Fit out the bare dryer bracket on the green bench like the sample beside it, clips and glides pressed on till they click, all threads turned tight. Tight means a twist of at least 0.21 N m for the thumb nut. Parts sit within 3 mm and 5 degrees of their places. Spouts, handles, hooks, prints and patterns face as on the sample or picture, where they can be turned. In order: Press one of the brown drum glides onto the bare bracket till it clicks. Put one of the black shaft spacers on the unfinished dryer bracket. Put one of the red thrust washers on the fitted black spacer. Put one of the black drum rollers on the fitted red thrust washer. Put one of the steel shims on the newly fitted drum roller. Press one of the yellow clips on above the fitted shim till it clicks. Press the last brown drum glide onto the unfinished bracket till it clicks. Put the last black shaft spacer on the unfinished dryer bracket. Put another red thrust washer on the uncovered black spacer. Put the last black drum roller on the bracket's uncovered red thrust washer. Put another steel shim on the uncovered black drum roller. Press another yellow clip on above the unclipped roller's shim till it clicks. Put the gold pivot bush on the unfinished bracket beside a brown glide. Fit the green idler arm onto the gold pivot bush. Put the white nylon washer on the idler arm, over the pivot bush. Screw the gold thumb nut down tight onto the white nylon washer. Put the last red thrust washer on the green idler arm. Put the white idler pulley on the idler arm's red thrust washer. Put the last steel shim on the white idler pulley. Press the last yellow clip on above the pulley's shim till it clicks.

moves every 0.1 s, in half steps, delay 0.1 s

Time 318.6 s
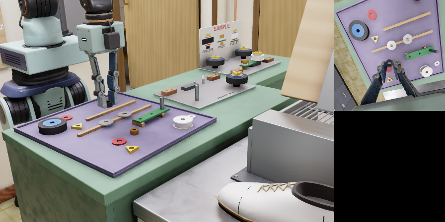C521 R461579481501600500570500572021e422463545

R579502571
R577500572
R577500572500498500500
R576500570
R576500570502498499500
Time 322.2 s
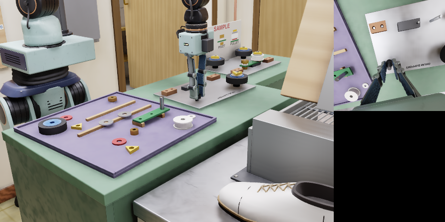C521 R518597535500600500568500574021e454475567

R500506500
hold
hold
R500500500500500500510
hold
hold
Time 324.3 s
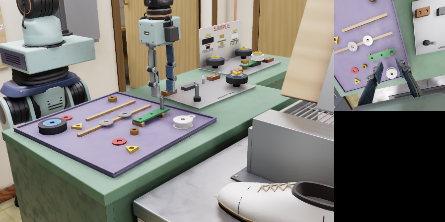C521 R491581499501600500569499572045e437467553

R434502412
R434502412498502501500
R437504412
R443518422
R451534436500502500500
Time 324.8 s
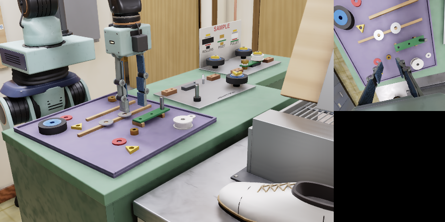C521 R473581474501600500570499571045e430471540

R469544458
R487544480
R498526497
R500508500
hold
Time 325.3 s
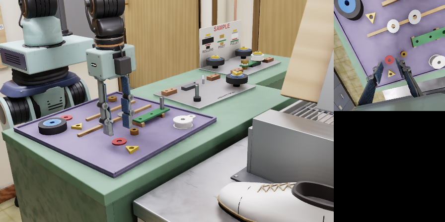C521 R466591464501600501571499571045e429479532

hold
R501518502
R499536503
R499538503
R500528500
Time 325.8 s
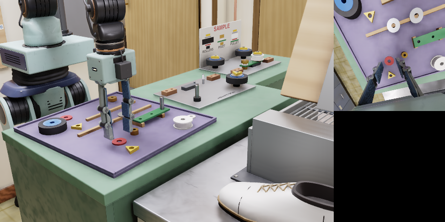C521 R466595465501600500571499571045e429480531

R500514500
R500508500
R500504500
hold
R500504500500500500483
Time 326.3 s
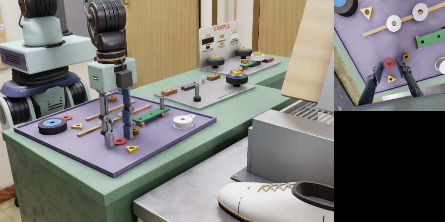C521 R466598465501600500571499571045e430482530

hold
hold
hold
hold
hold
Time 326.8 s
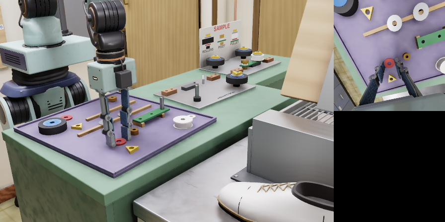C521 R466598464501600500571500571034e430482530

R503504501500500500493
R503504501500500500504
hold
hold
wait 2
R501484502
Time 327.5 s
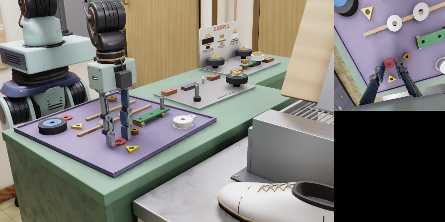C521 R466598464501600500571500571034e430482530

R505458504
R511428514
R522416531
R541432555
R557462578501498502500
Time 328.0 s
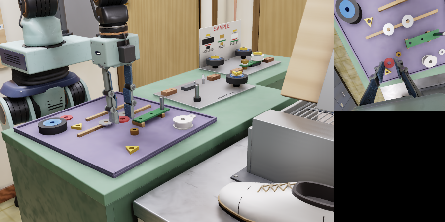C521 R469583469501600499571500571034e429474536

R565486587
R569496589
R566500588502498499500
R566502588
R566500588
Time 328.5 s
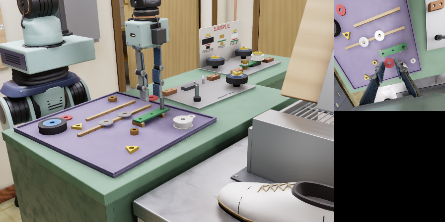C521 R487580493501600500570500572034e434467549

R566500588500498500500
R566500588
R566500588502498499500
R567500590
R566500588
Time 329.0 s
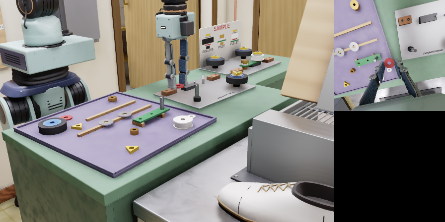C521 R505580517501600500569500573034e441466560

R560504578500498500500
R549510564
R531518542
R516522523
R507516507
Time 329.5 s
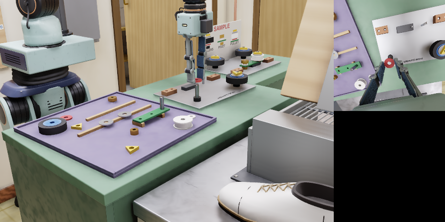C521 R518583535500600500568500573034e449469568

hold
hold
hold
R497502499
R497504499
R498508501
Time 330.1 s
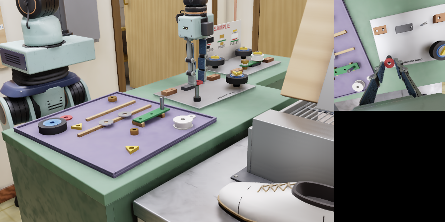C521 R518584535501600500568499573034e449470568

R500510500
R500510500
hold
hold
hold
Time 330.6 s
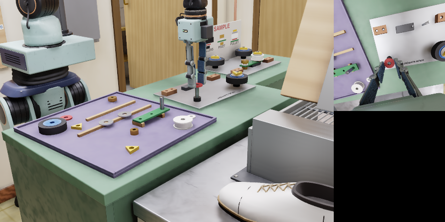C521 R518586535501600500568499573034e450470568

R500514500
R500530500
R500540500
R500536500
R500524500
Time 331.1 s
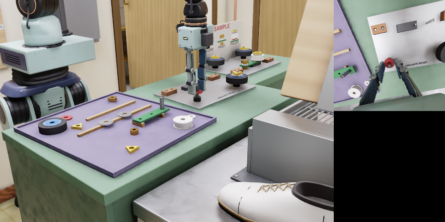C521 R518593535500600500568500573034e452473567

R500514500
R502506499
hold
R500500500
hold
R500500500500500500510
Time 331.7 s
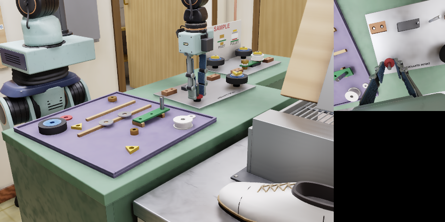C521 R518595535501600500568499573034e453474566

hold
hold
hold
R500496500
R500472500
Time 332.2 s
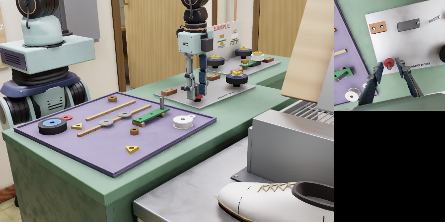C521 R518595535501600500568499573044e453474566

R496448498500498500500
R477434489500496500500
R451440478500492500539
R427460465500488500500
R411486458501486502500
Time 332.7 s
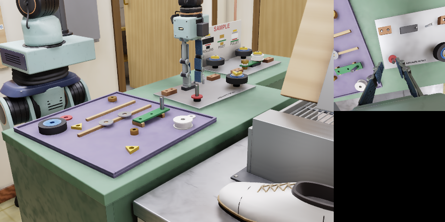C521 R513583532501600500565499576046e446466567

R404500455501486502500
R403500454500486500500
R403498454500486500500
R406500454499486503500
R406502454499484503500
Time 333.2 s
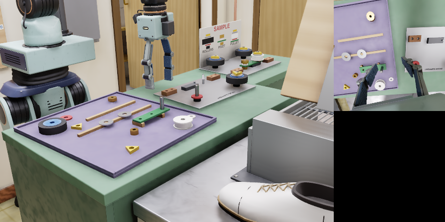C521 R487581520502600500555499584083e431457563

R403500454501484502500
R403500454501486502500
R403500454498486501500
R403500454498486501500
R404500455501486502500
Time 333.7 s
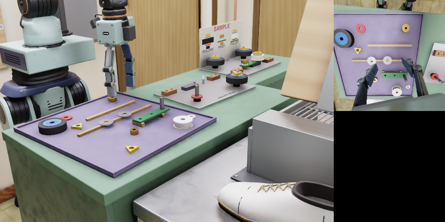C521 R461581508501600500542499591083e418453558

R406502454501486502500
R406500454498486501500
R403500454498486501500
R406504457501486502500
R414518459501486502500
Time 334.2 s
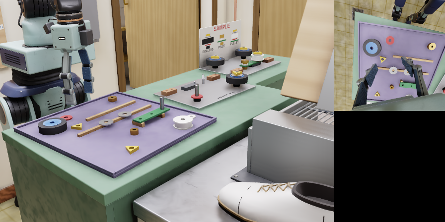C521 R435581495501600500529500596083e407451554

R427532465498486501500e484514470
R456540478498488501500
R480540491498492501500
R495526496
hold
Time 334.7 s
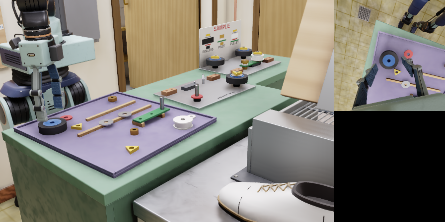C521 R419589488501600500518499598083e402455545

R501500502500500500500
hold
hold
R502518499
R502536499
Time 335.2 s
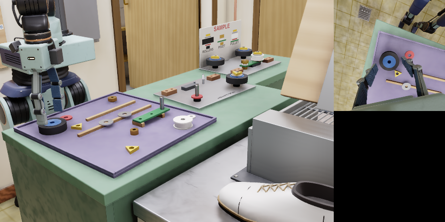C521 R419590488501600500518500598083e402455545

R502538499
R500528500
R500516500
R500508500
hold
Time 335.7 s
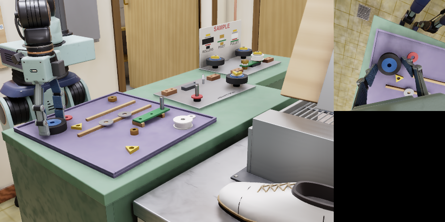C521 R419598487501600500518500598083e404459540

hold
R500500500500500500479
hold
hold
hold
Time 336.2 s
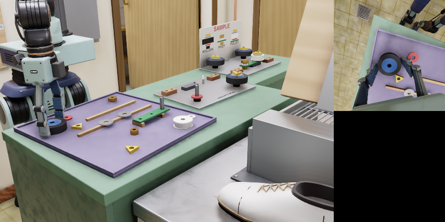C521 R419598487501600500518500598074e404459540

hold
hold
hold
hold
R500480500
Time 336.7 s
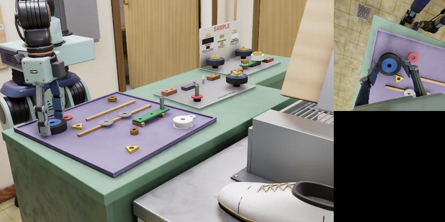C521 R419598487501600500518500598071e404459540

R503456501
R517430508500504500500
R537418517500508500500
R564434531500508500500
R585462542501508502500
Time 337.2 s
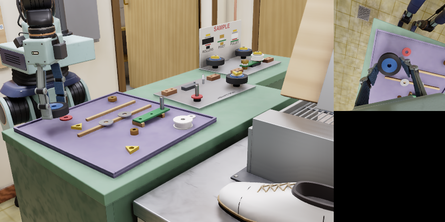C521 R423585489501600500521500598071e403453549

R596486545501510502500
R597498543502510499500
R597500546501508497500
R597500546499508498500
R598498548500508500500
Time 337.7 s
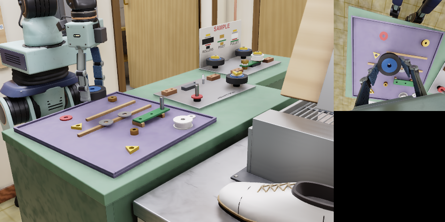C521 R448580501500600500529500596071e412451556

R598500548502510499500
R598500545501510497500
R598500545499508498500
R597498546500508500500
R597500546502510499500
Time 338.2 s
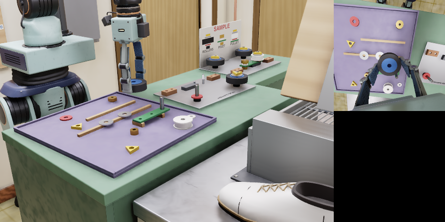C521 R475580514500600500537500593071e424455560

R599500547501510497500
R597500546499508498500
R597498546500508500500
R596500545500508500500
R586504541499510498500
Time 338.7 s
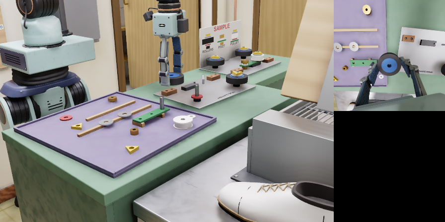C521 R502580527500600500545500589071e438462564

R570510534501510497500
R547516523501506497500
R523522511501504497500
R508514502
hold
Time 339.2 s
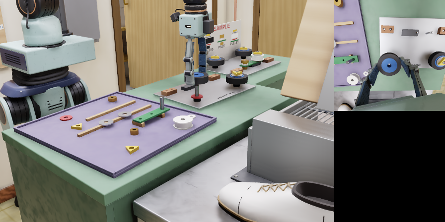C521 R518584535500600500551500586071e448469567

hold
R498498501
R498500501
R498504501
R498506501
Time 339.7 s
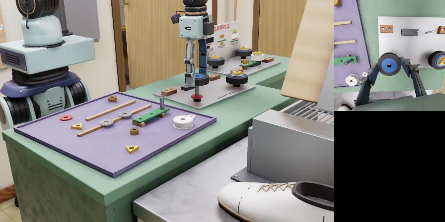C521 R518584535501600500552499586071e449469566

R500508500
R500510500
hold
hold
hold
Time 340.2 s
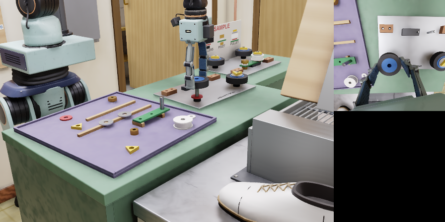C521 R518586535501600500552499586071e449470566

R500512500
R500526500
R500534500
R500532500
R500522500
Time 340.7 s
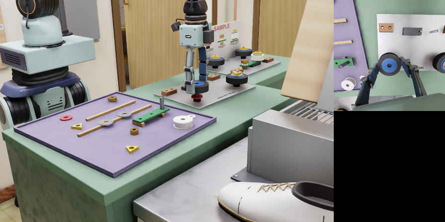C521 R518591535501600500552499586071e451472565

R500514500
hold
hold
hold
R500500500500500500510
